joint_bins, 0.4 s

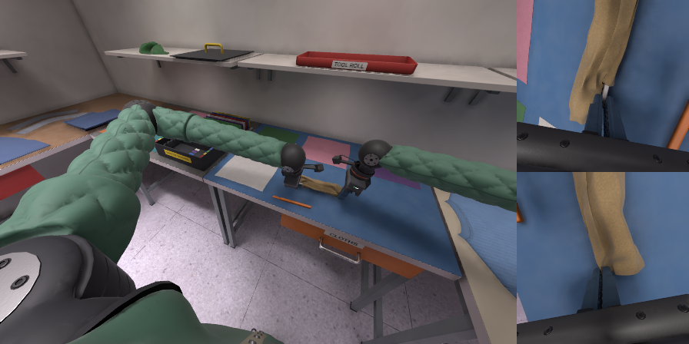R joints 86 42 -94 116 86 -76 -16, 676 -77 778, 0 16 -99, 100 0 0, 2. L joints 89 46 -100 129 53 -75 0, 672 101 785, 47 -8 -88, -88 -4 -47, 5. Torso joints 518. Base. Camera 139 35 1286, 69 31 -65, 41 -91 0

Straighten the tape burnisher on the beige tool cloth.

128 128 128 128 128 128 128 0 128 129 128 129 128 128 127 0 128 128 128 128
